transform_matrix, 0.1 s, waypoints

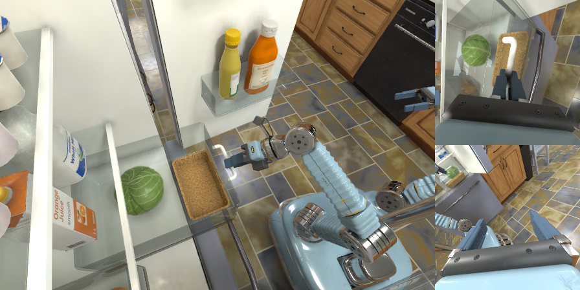R 385 -306 49, 33 85 -41, 85 -45 -26, 94. L 242 535 132, 21 73 -66, 9 -68 -73, 12. Camera -45 668 721, 52 -16 -84, -26 -97 2
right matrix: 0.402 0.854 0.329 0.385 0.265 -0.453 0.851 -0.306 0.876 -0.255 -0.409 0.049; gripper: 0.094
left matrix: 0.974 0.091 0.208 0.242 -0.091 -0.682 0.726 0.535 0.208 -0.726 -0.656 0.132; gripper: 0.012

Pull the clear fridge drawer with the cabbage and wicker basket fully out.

right matrix: 0.402 0.854 0.329 0.385 0.264 -0.452 0.852 -0.307 0.877 -0.255 -0.407 0.049
left matrix: 0.971 0.083 0.226 0.243 -0.108 -0.690 0.716 0.532 0.215 -0.719 -0.661 0.133; gripper: 0.000
